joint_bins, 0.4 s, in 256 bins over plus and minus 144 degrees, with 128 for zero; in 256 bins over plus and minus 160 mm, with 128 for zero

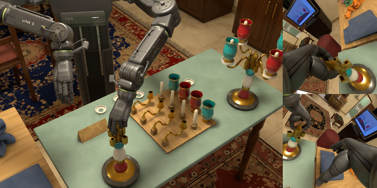R joints 109 22 -109 97 68 -68 83, 574 -26 369, 0 0 -100, 100 0 0, 81, tips 13 -10 103, 18 89 104, 3 90 105, -11 90 102, -24 88 86. L joints 95 29 -113 69 96 -36 10, 670 130 274, -1 1 -100, -85 52 1, 27, tips 13 -21 105, 21 -62 105, 6 -60 105, -8 -33 51, -18 -33 46. Torso joints 820. Base. Camera 1412 151 1090, -74 6 -67, 9 100 -1

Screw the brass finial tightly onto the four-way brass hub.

128 128 128 128 128 128 128 255 128 128 128 128 128 128 128 128 128 128 128 128 128 128 128 130 124 125 130 113 116 165 26 130 110 123 126 138 126 127 137 126 128 128 129 127 128 130 128 128 128 128
